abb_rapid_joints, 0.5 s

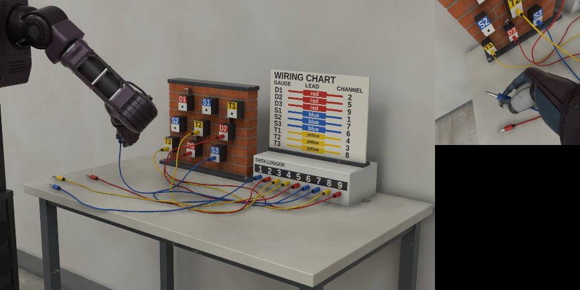R joints 12 48 -40 115 20 -54 137, 470 -142 137, 43 75 -51, 51 -67 -54, 2, tips 13 28 104, 13 49 105, 6 38 53, -8 36 47, -19 35 43. Torso joints 816. Base. Camera -1294 -1157 561, 91 35 -22, 36 -93 0
MoveAbsJ [11.9,47.5,-40.0,115.2,19.7,-53.7,136.7], vmax, fine, tool0;
g_MoveTo 2.3;
Set_thumb [12.9,28.2,104.0];
Set_index [13.4,48.8,104.9];
Set_middle [5.8,37.5,52.7];
Set_ring [-8.5,36.3,47.0];
Set_little [-18.6,35.1,43.1];
Set_torso [815.5];
Set_base [0.0,0.0,0.0];

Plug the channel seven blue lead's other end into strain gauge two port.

MoveAbsJ [24.6,40.9,-32.2,92.7,39.1,-57.1,142.9], vmax, fine, tool0;
g_MoveTo 0.0;
Set_thumb [14.9,45.1,97.8];
Set_index [16.4,32.2,98.0];
Set_middle [5.7,37.5,52.7];
Set_ring [-8.6,36.5,46.8];
Set_little [-18.3,35.1,43.1];
